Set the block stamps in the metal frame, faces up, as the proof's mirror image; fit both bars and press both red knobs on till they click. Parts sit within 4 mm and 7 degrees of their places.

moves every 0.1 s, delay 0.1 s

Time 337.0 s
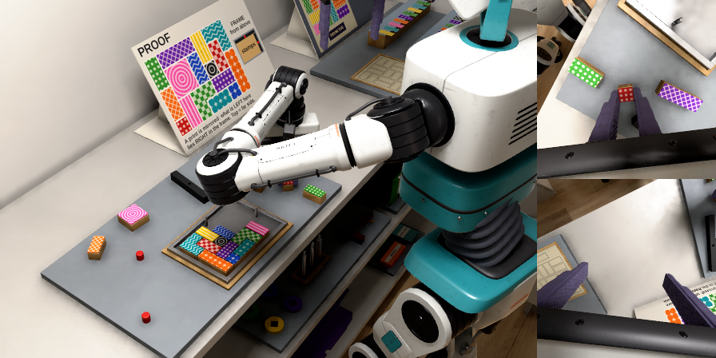C539 R550682608499600501407499463128e624633613 L511737539500600500401500488023e480677471

hold
L500487500e497492502
L500474498500501500500
L499474492500506500500
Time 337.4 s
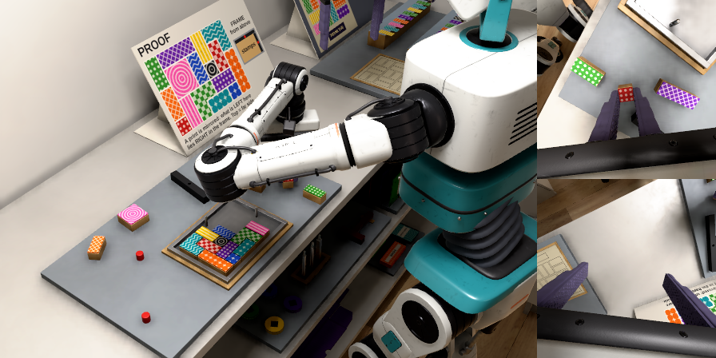C539 R550682608499600501407499463128e624633613 L511733539500600500401500488023e480675471

L496480484500511500500
L493485476500514500500
L492489468499516500500
L491494465499517500500
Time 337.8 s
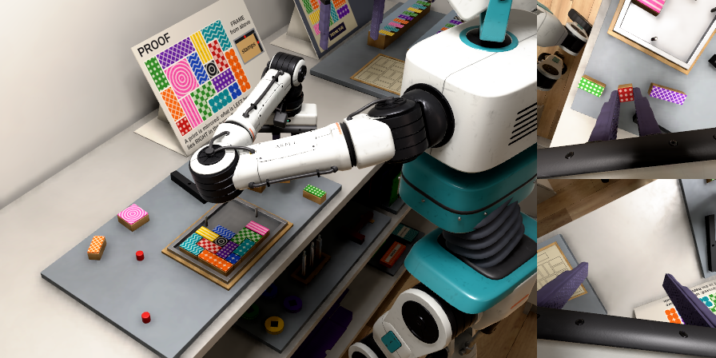C539 R550682608499600501407499463128e624633613 L509725530500600501400499506023e478669465

L490498464499518500500
L490500463499518500500
L491502464500517500500
L492504467500517500500
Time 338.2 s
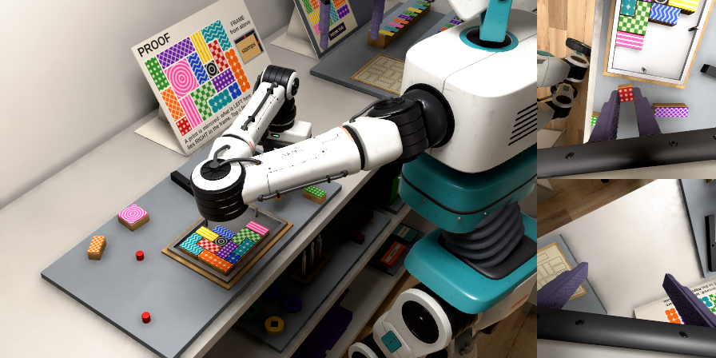C539 R550682608499600501407499463128e624633613 L504724514500600500406499533023e480663445

L492506471499517500500
L494508478499515500500
L496508484499513500500
L497505491500508500500
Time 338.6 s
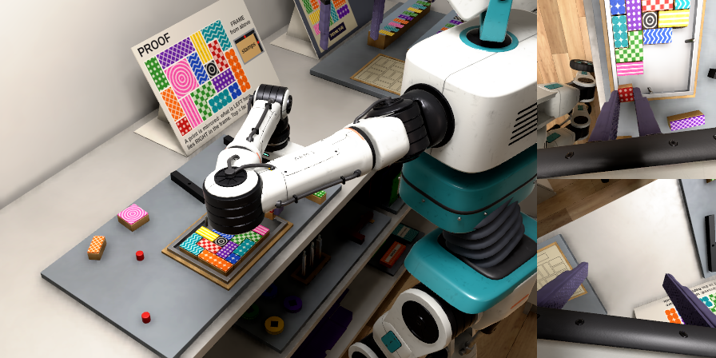C539 R550682607499600501407499463128e624633613 L501727503500600500416500555023e487655430

L499501498
hold
hold
hold
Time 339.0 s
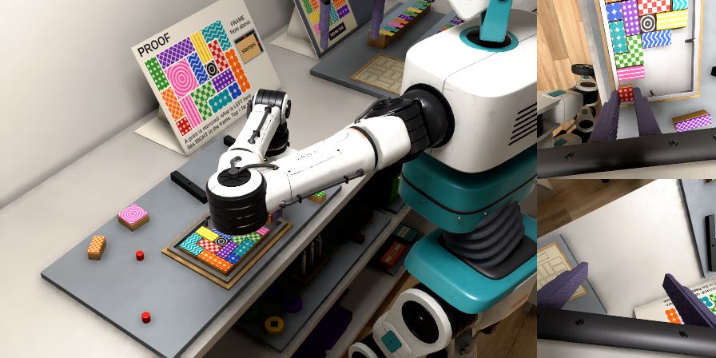C539 R550682608499600501407499463128e624633613 L501727501500600500419500559023e488653427

hold
L499505501
L498510501
L499513501
L500514501
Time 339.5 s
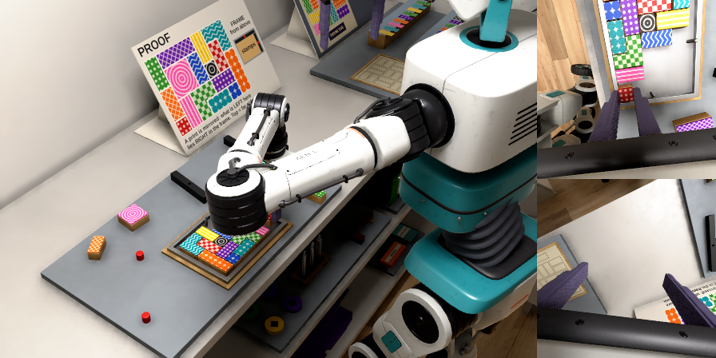C539 R550682608499600501407499463128e624633613 L500730502500600500419500559023e488654428

L500513499
L500510498
L500506498
L500503499500500500510
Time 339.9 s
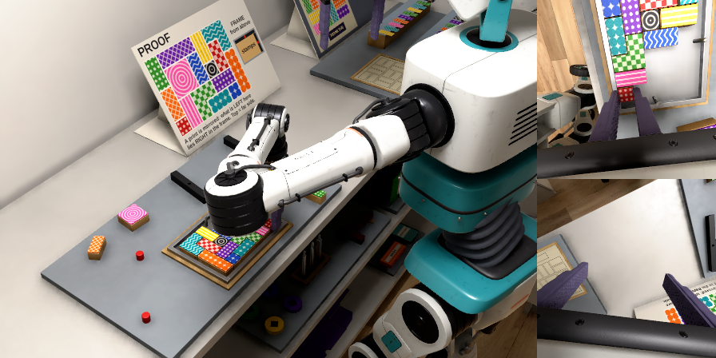C539 R550682607499600501407499463128e624633613 L500735501500600500419500559023e488655428

L500501500500500500506
hold
hold
hold
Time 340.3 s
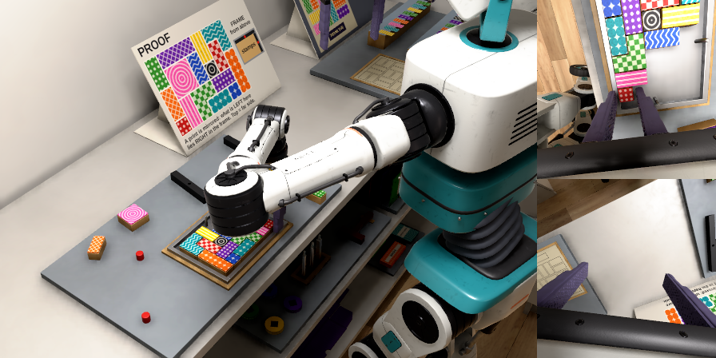C539 R550682607499600501407499463128e624633613 L500736501500600500419500559033e488655428

hold
hold
hold
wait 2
L500489499
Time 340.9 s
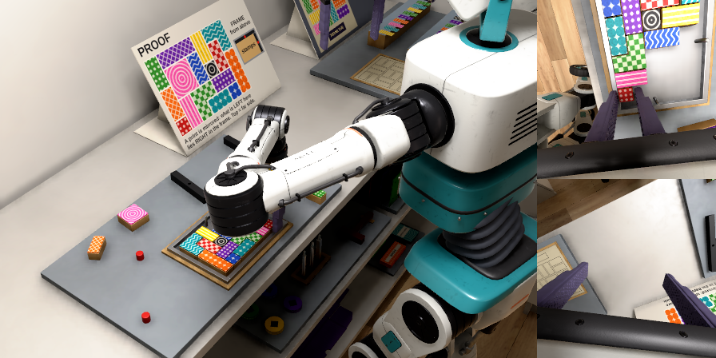C539 R550682608499600501407499463128e624633613 L500736501500600500419500559029e488655428

L498479500500500500530
L490477501
L478479502499501500500
L464485504499502500500
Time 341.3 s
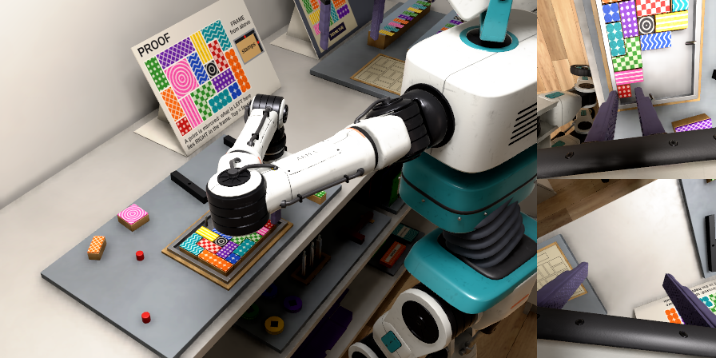C539 R551682607499600501407499463128e624633613 L499729501500600500419499559029e488653427

L454492505500502500500
L450497505500502500500
L450499505500502500500
L449500506
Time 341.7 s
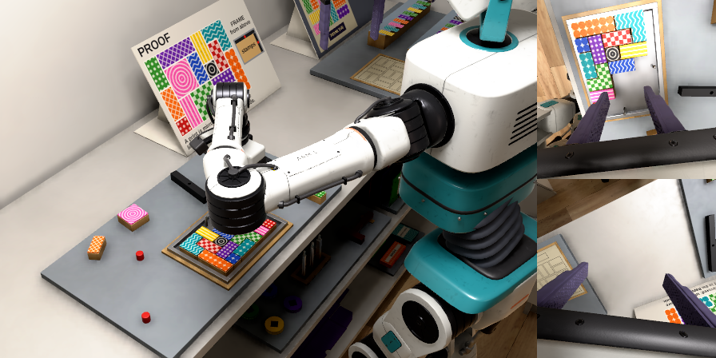C539 R550682607499600501407499463128e624633613 L480724503500600500421501561059e487654429

L448500506500502501500
L448500506
L449501506500502501500e490507522
L449501506
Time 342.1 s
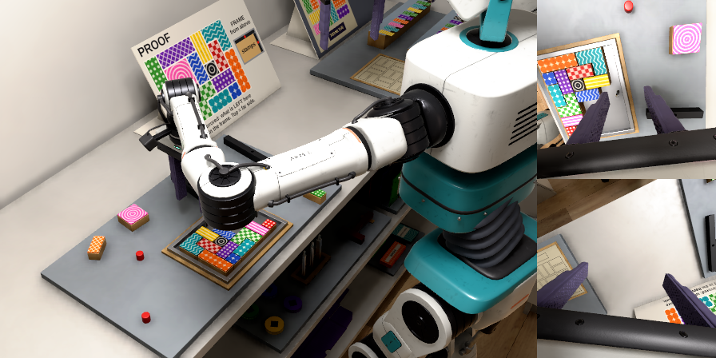C539 R550682607499600501407499463128e624633613 L457724506501600500422501563059e483658436

L449501505500502502500
L453504505500502502500
L458507505500502502500
L467511503
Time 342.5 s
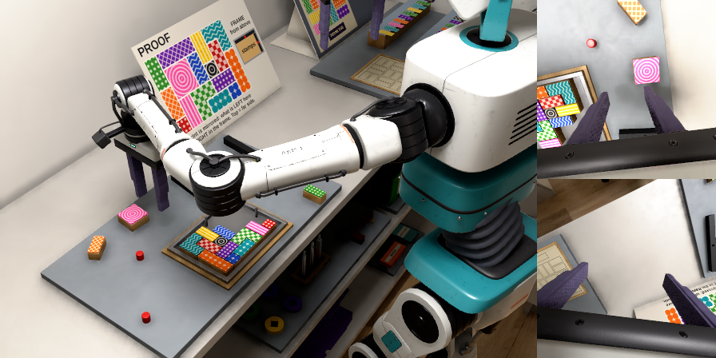C539 R550682608499600501407499463128e624633613 L435725509501600500424501565059e479661449

L477512502500501502500
L488508502
L495503501
L499501500499500501500
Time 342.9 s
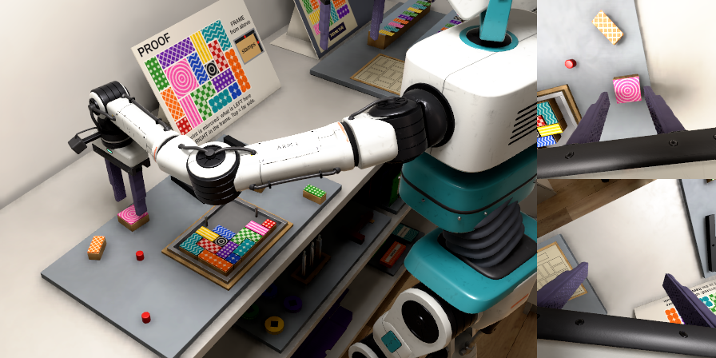C539 R550682608499600501407499463128e624633613 L425729510501600500426500567059e478664457

hold
L500501500
L499508500
L500516501
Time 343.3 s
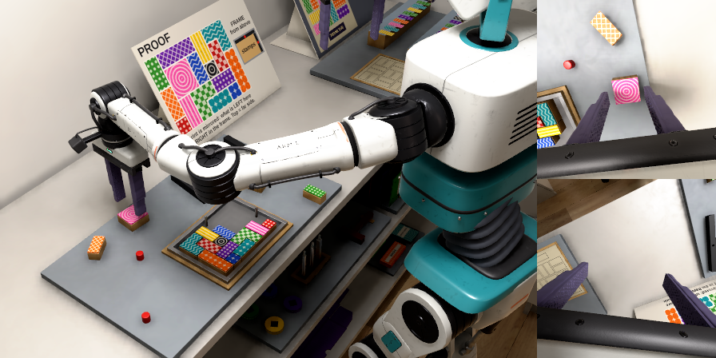C539 R550682608499600501407499463128e624633613 L425729510500600500426500567059e478664457

L500518501
L500516501
L500510500
hold
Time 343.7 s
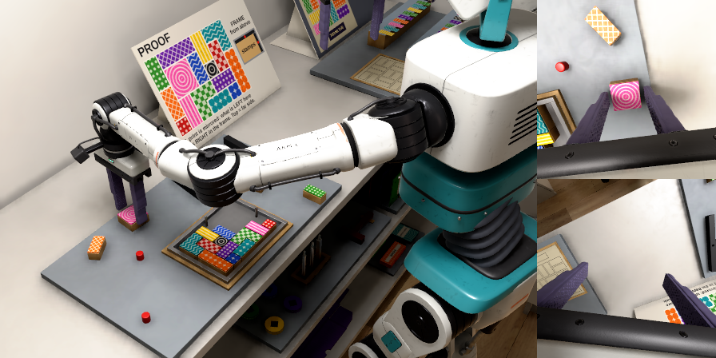C539 R550682607499600501407499463128e624633613 L424736511500600500426500567059e478666458

hold
L500499501500500500478
L500500501
L500501500
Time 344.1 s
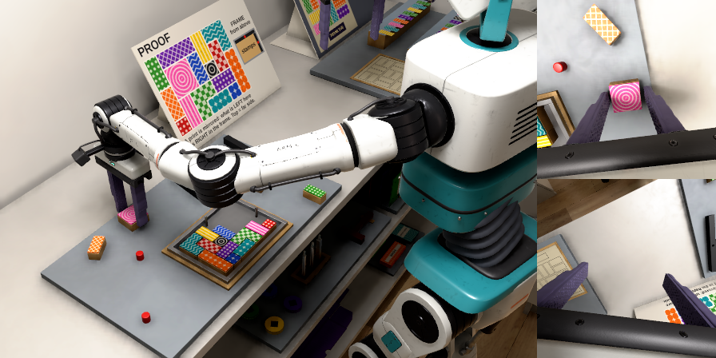C539 R550682607499600501407499463128e624633613 L425737511500600500426500567059e478666458

hold
hold
hold
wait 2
L500486500
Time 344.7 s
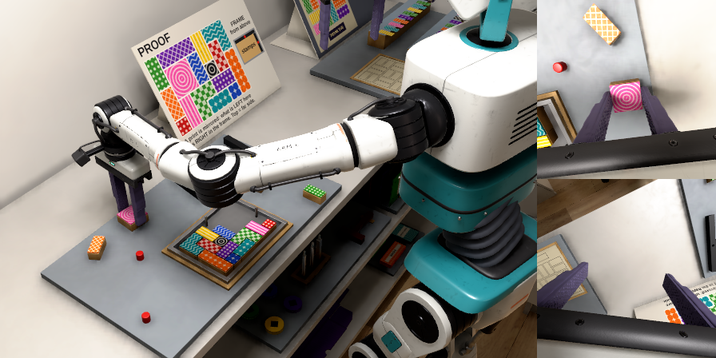C539 R550682608499600501407499463128e624633613 L425737510500600499426500567048e478667458

L502473500
L511470499
L523474498500499500500
L536482496500498500500
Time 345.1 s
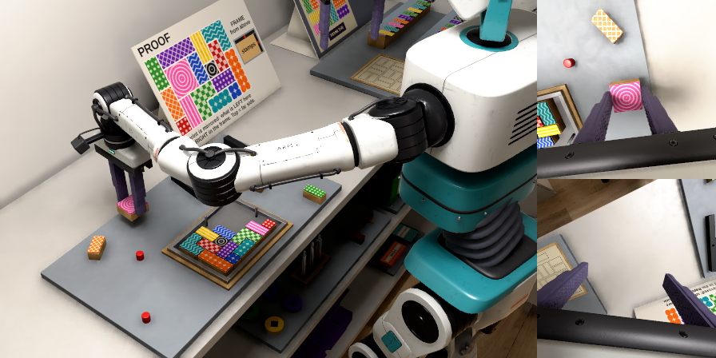C539 R550682608499600501407499463128e624633613 L427728510500600500426500567048e478664456

L547490495500497499500
L553496495500497498500
L554499495500498498500
L553501495500498498500
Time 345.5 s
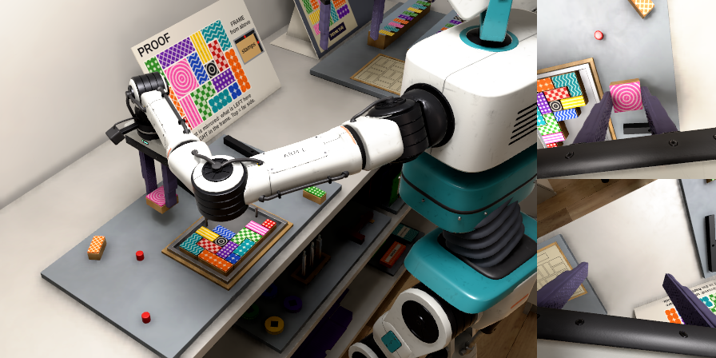C539 R550682607499600501407499463128e624633613 L446723508499600500423499564048e481660442

L552502495500497499500
L549504495500497499500
L543507496500497498500
L533511497500498498500
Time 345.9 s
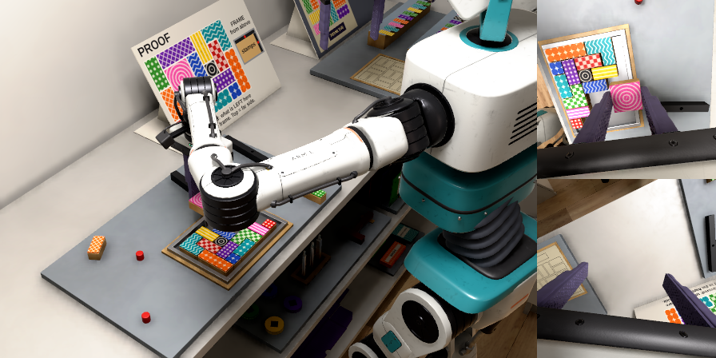C539 R550682607499600501407499463128e624633613 L468723506498600500421499561048e485656432

L523512498500498499500
L512508499
hold
hold
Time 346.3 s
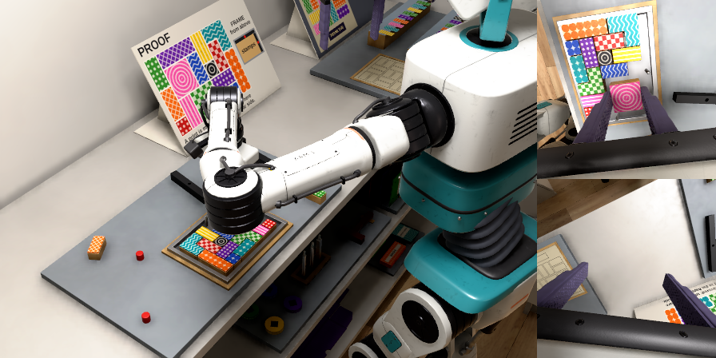C539 R550682607499600501407499463128e624633613 L479727504499600500419500559048e487655430

hold
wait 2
L500500501
hold
hold
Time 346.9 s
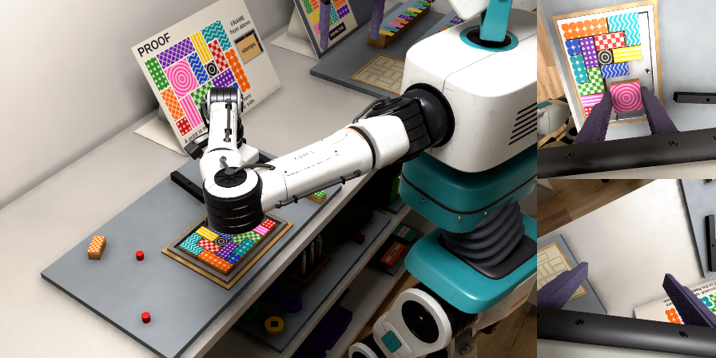C539 R550682607499600501407499463128e624633613 L479728505500600500419500559048e486655430

hold
L499504499
L498509498
L498513498
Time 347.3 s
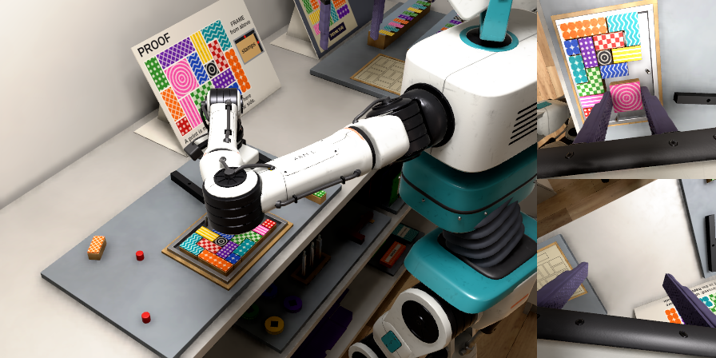C539 R550682608499600501407499463128e624633613 L479729504500600500419500559048e486655430

L499515499
L500513500
L500509500
L500505500
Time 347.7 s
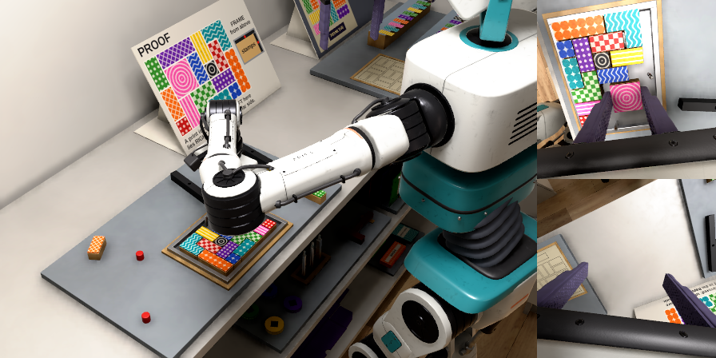C539 R550682608499600501407499463128e624633613 L478735504500600500419500559048e486656430

L500503500500500500510
L500502500500501500506
hold
hold
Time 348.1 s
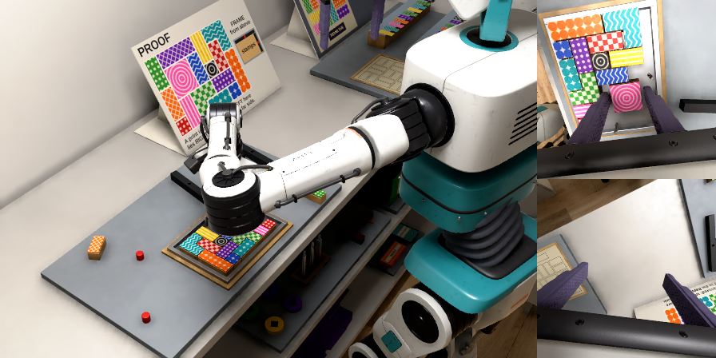C539 R550682608499600501407499463128e624633613 L478736504500600500419500559058e486656431

hold
hold
L500499500500499499500
L500498500498499496500
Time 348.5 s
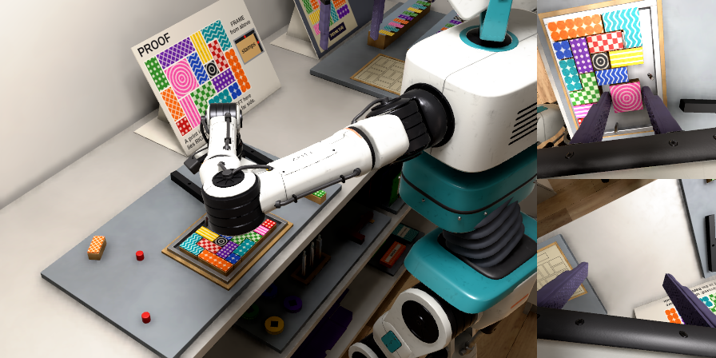C539 R550682608499600501407499463128e624633613 L478736504500600500419500559054e486656431

L500497500495500493500
L500496501494501492500
L500496500495500493500e493504515
L503498498496500496500
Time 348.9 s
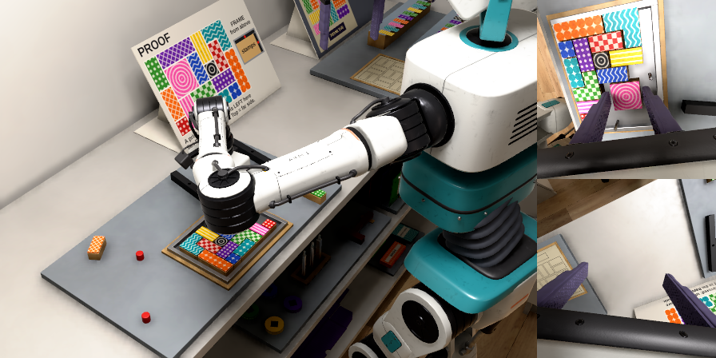C539 R550682608499600501407499463128e624633613 L478735504510599493420512559054e484659435

L505499496
L507500495
L507500495
L505500496
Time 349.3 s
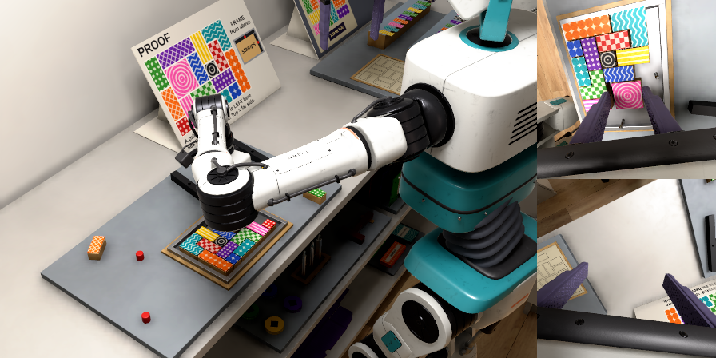C539 R550682607499600501407499463128e624633613 L481734502512599490420516558054e484659436

L503500498
L502500499
hold
hold
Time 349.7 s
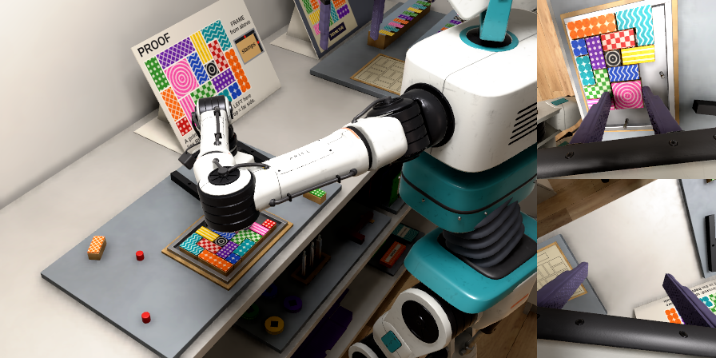C539 R550682608499600501407499463128e624633613 L482734502512599490420515558054e484658434

hold
L498493501503500503500
L495485501506498506505
L489481499504489505500
L481481497501480503500
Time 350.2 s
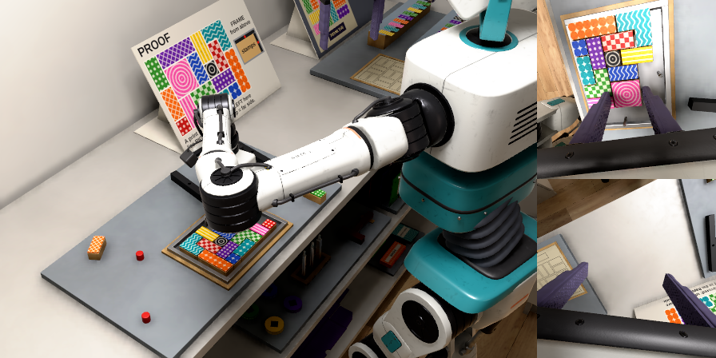C539 R550682608499600501407499463128e624633613 L481731502508600495419509558054e486655431

L471486494500473501500
L462491492500469501500
L459496491500468501500
L458499491500469501500
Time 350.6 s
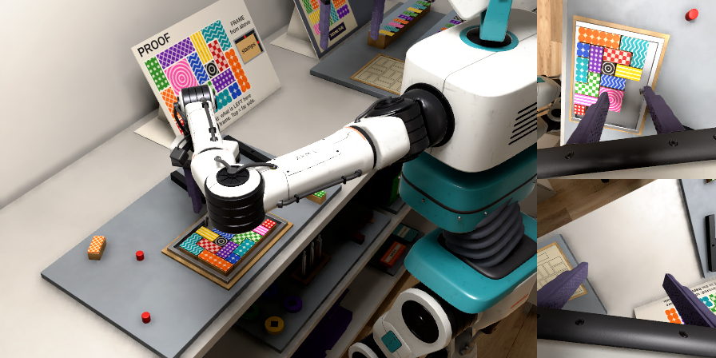C539 R550682608499600501407499463128e624633613 L469724499506600498403506522059e487653429

L457500491500469501500
L457500491500468502500
L458500491499468502500
L458500491499469502500
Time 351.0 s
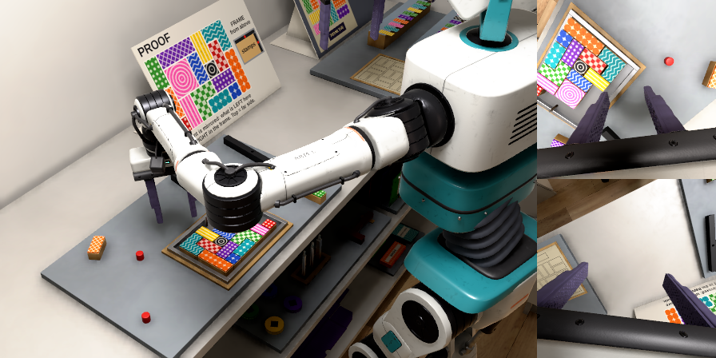C539 R550682607499600501407499463128e624633613 L450724496505600501404505473059e486655431

L458500491499469502500
L457501491499469502500
L457501491499469502500
L458501491499468502500
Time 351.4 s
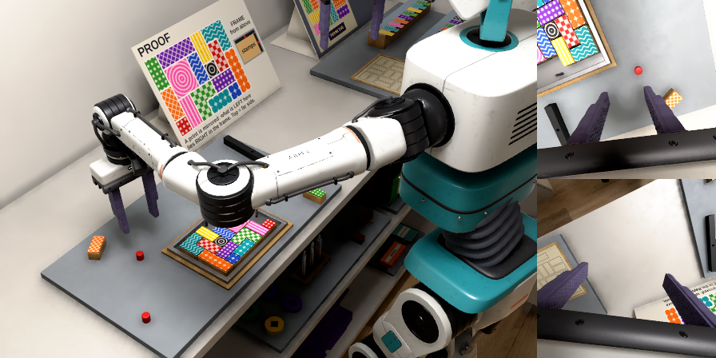C539 R550682607499600501407499463128e624633613 L431724492503600502428503431059e483658438

L461505492498468501500
L465508493498469501500
L473510495498472502500
L481510497499477502500
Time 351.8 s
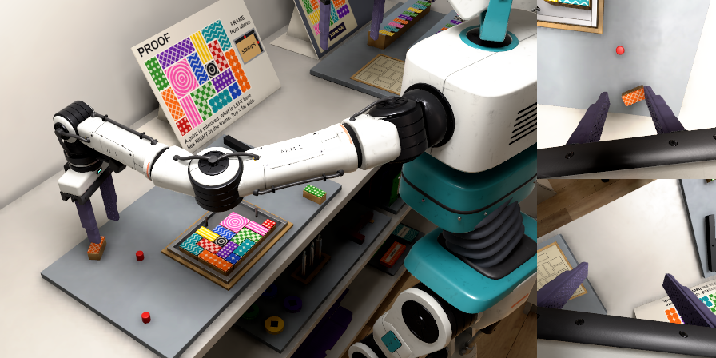C539 R550682608499600501407499463128e624633613 L414726488502600501469502405059e478662452

L490507499499487502500
L496502500499496501500
L499500500
hold
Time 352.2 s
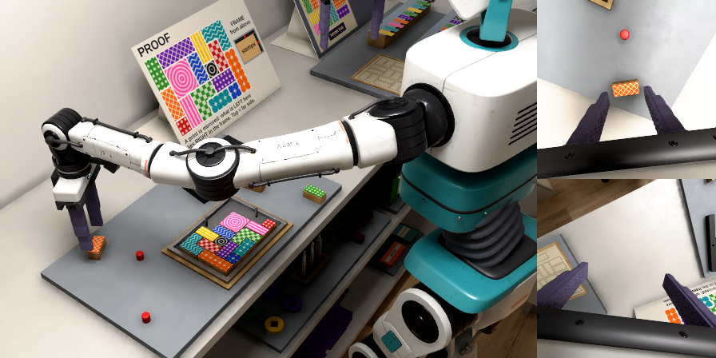C539 R550682608499600501407499463128e624633613 L408729487501600500492500400059e477663459

L500502500
L500508500e501499498
L500515500500501501500
L500517500
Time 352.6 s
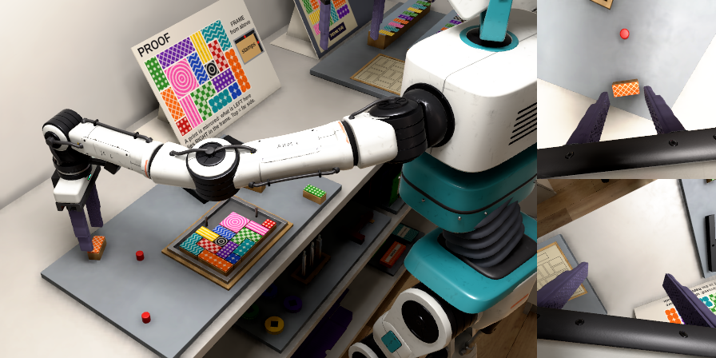C539 R550682608499600501407499463128e624633613 L409731487500600500491500400059e477662458

L500516500
L500509500
L500503500
hold
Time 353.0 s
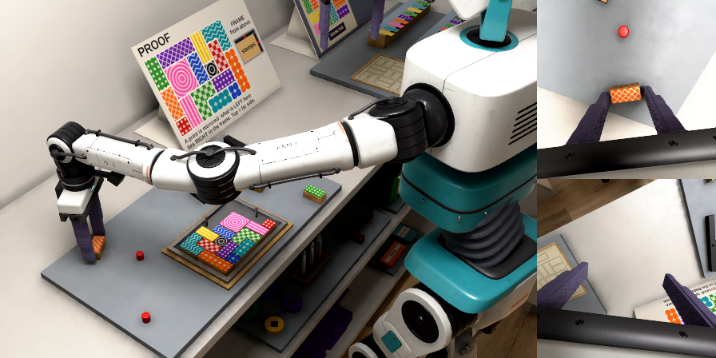C539 R550682608499600501407499463128e624633613 L409737487500600500490500400059e478665458

L500500500500500500478
hold
L500501500
hold
hold
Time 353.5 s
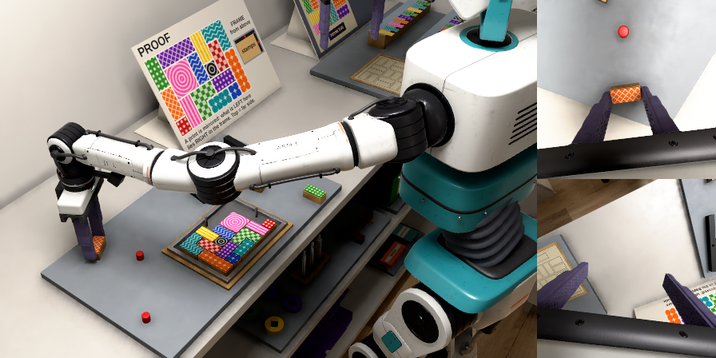C539 R550682607499600501407499463128e624633613 L408737487500600500490500400049e478665458

hold
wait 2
L500487500
L502474501500502500500
L510470502500510500500
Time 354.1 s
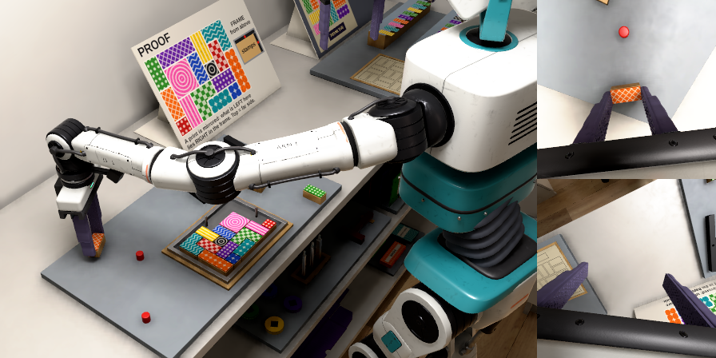C539 R550682608499600501407499463128e624633613 L409733487500600500490500401048e478664458

L519473505500520500500
L532481509500527499500
L542489512500530499500
L547495513500531499500
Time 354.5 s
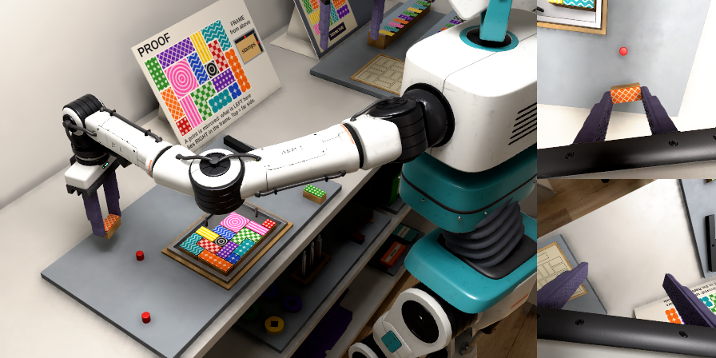C539 R550682608499600501407499463128e624633613 L419723490499600500458499409048e479660447

L549499513500532498500
L550500513500532498500
L549501514500532499500
L549501514501532499500
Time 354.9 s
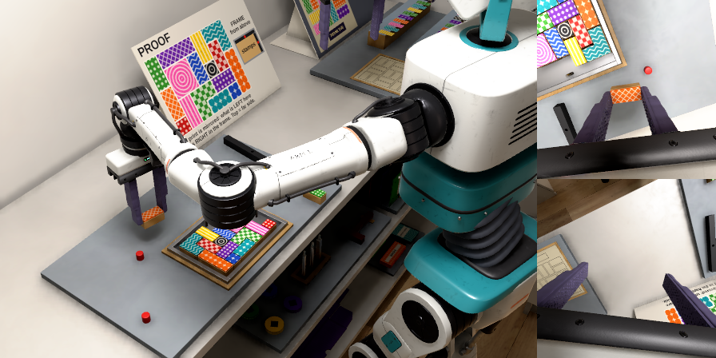C539 R550682608499600501407499463128e624633613 L441722496499600500420499439048e484657435

L549500514500532498500
L548500514500532498500
L548501514500532499500
L548501514500532499500
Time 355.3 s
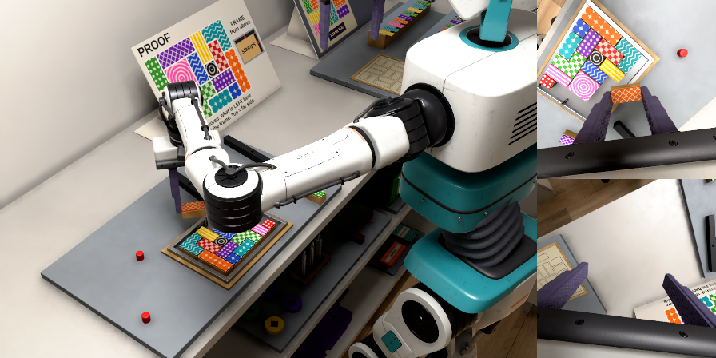C539 R550682608499600501407499463128e624633613 L463722501499600500401499485048e486654430

L547501514500532499500
L544505513500532499500
L538509511500531499500
L529511508500528499500
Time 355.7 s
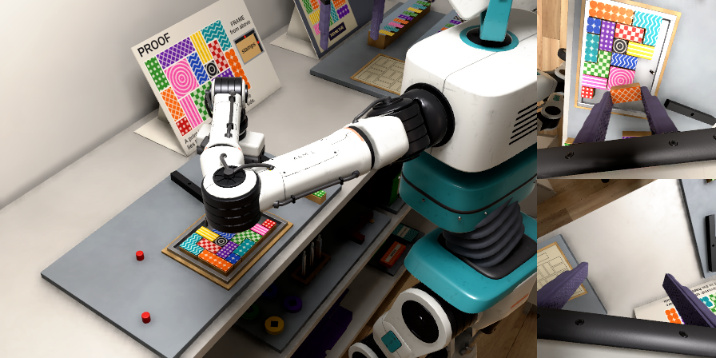C539 R550682608499600501407499463128e624633613 L483724507499600500406499534048e486655431

L520511506500523499500
L510508503500513499500
L503503501500504500500
hold
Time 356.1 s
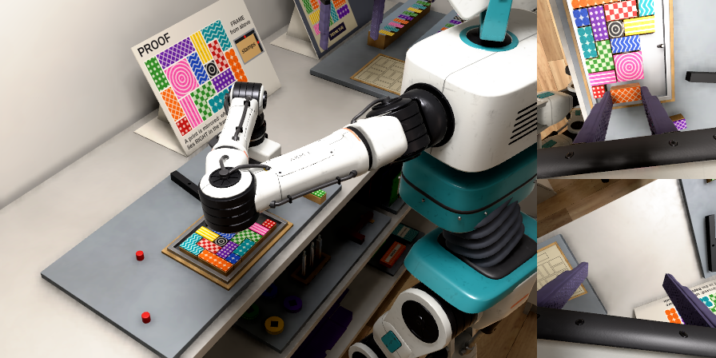C539 R550682608499600501407499463128e624633613 L490728509500600500419500559048e485658434

hold
L499504500
L499509500
L499513500e499498501
